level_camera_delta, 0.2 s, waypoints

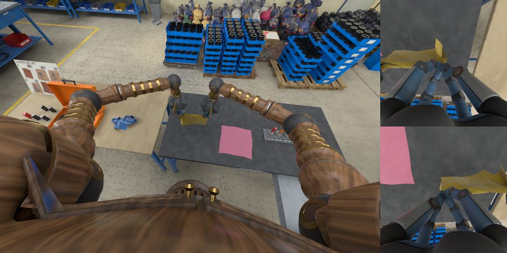R 128 766 544, -5 100 1, -60 -4 80, 0, tips 0 -4 181, 12 2 180, 2 16 177, -12 3 180. L -76 766 571, 5 100 0, -80 4 -60, 2, tips 0 8 182, 16 -2 180, 1 -13 180, -9 -3 180. Base. Camera 1743, 0 86 50, 100 0 0

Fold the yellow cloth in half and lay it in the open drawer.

R500500500500500500499t500518490i477499486m498484491r523497486 L500500500500500500499t500480488i476502486m499523486r524503484 B500500500
